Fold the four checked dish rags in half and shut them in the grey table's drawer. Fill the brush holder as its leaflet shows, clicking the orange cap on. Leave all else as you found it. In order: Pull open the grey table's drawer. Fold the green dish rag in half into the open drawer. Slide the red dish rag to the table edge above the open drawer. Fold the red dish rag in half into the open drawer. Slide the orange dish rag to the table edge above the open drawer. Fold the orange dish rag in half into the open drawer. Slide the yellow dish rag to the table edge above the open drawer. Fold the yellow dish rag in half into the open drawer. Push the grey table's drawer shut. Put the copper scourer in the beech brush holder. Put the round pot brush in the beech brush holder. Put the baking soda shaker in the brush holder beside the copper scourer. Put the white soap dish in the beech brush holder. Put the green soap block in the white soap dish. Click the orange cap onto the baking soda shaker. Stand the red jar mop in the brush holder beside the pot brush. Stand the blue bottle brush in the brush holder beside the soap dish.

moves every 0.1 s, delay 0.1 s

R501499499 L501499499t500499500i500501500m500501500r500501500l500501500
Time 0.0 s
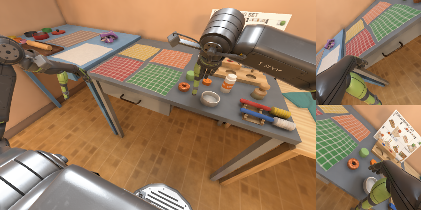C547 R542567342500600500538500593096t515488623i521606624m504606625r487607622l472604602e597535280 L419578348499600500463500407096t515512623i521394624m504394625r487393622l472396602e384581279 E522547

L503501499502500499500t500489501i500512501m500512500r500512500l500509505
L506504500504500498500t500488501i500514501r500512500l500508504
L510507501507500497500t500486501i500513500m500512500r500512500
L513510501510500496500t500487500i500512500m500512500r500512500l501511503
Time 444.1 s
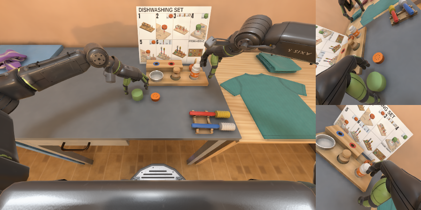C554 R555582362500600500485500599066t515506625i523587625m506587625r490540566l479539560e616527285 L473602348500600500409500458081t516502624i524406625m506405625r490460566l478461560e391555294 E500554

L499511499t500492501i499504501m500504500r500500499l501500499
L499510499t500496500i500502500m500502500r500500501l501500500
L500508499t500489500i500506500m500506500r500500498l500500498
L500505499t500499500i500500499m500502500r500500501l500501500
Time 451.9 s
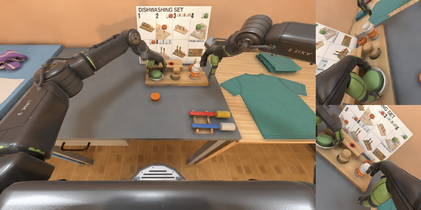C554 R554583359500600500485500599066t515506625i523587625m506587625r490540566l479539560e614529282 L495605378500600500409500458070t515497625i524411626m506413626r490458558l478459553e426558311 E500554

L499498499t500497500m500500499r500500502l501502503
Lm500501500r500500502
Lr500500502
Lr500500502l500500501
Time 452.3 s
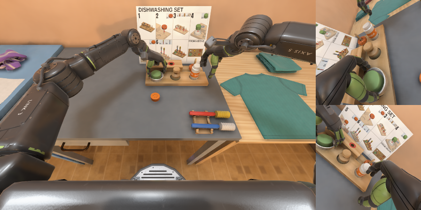C554 R554583359500600500485500599066t515506625i523587625m506587625r490540566l479539560e614529282 L495604378500600500409500458071t515496625i523410626m506411625r490459562l479462557e426558311 E500554

Lr500500502l500499501
Lr500500502
Lr500500502l500499501
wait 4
L498499498
hold
hold
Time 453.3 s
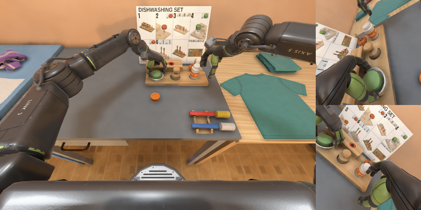C554 R554583359500600500485500599066t515506625i523587625m506587625r490540566l479539560e614529282 L495604378500600500409500458070t515496625i523410626m506411625r490459565l478461559e426558311 E500554

hold
Rt500499500i500501500m501501500 L500493499
R498499498 L500487499
R496499498m500501500 L499482498500499500500
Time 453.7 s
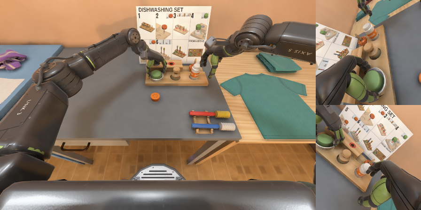C554 R554583359500600500485500599067t515506625i523588625m506588625r490540566l479539560e614529282 L495603378500600500409500458070t515496625i523410626m506411625r490459565l478461559e426557311 E500554

R494499497 L497481496499498500500
R491499496 L490481490500497500500
R489499496 L483484484500495500500
R486500496 L478487480500494500500
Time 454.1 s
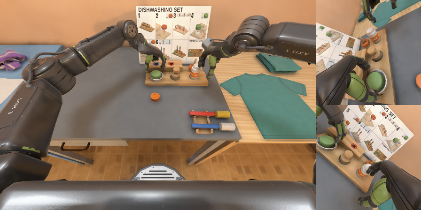C554 R551583358500600500485500599068t515505625i523588625m506588625r490540566l479539560e613528283 L492596376500600500411500455070t515496625i523410626m506411626r490459565l478461559e422554310 E500554

R485500495 L477489479500494500500
R484501494 L477492479499494500500
R484501495500499500500 L478494480499493500500e471494486
R483501495 L478496481500492500500e473494485
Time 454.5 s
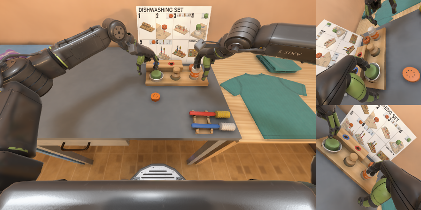C554 R547582359500600500485500599068t515505625i523588625m506588625r490540566l479539560e613526288 L485590370500600500415500447070t515496625i523410626m506411625r490459565l478461559e411551308 E500554

R482501494 L477496480500493500500e474495485
R481501494 L476495480499493500500
R481503494500499500500 L476497480499492500500
R480502494 L477496480500492500500
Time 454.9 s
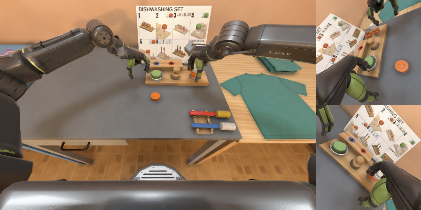C554 R539583357500600500484500599068t515505625i523588625m506588625r490540566l479539560e609525292 L475588362500600500422500437070t515496625i523410626m506411625r490459565l478461559e399548301 E500554

R479503493e485495512 L477497480500492500500
R478503493 L478497481499493500500
R478503494500499500500 L478497481499493500500
R479504494 L480498482500493501500
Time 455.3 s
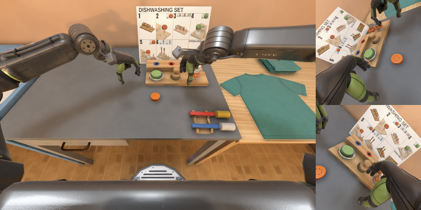C554 R530585354500600500483500599068t515505625i523588625m506588625r490540566l479539560e604524296 L466588354501600500430500429070t515496625i523410626m506411625r490459565l478461559e389547292 E500554

R479504494500499500500 L481498482500492501500
R478505493 L483498483499493500500
R476506493500499500500 L484498484500493500500
R474507493 L486499485500493500500
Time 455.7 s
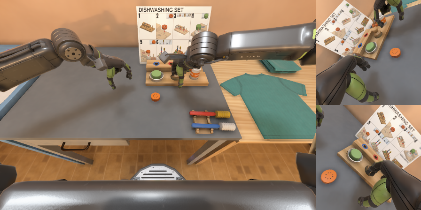C554 R520588352500600500482500598068t515505625i523588625m506588625r490540566l479539560e597524301 L458587346500600500438500421070t515496625i523410626m506411626r490459565l478461559e382547284 E500554

R474508493500499500500 L486499485500494500500
R474509493 L487498485499494500500
R474510493500499500500e476501512 L488498486499493500500
R474512493 L488498486500493501500
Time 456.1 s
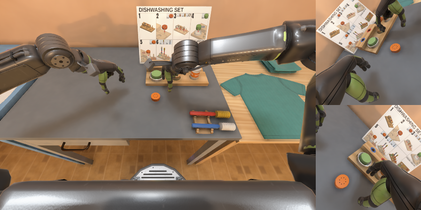C554 R509592349501600500480500598068t515505625i523588625m506588625r490540566l479539560e588525307 L452587340501600500447500415070t515496625i523410626m506411626r490459565l478461559e377547276 E500554

R477513494500499500500 L489499487500494501500
R482514495 L491499488500495500500
R486515496 L493499490500495500500
R490514497 L494499492500496500500
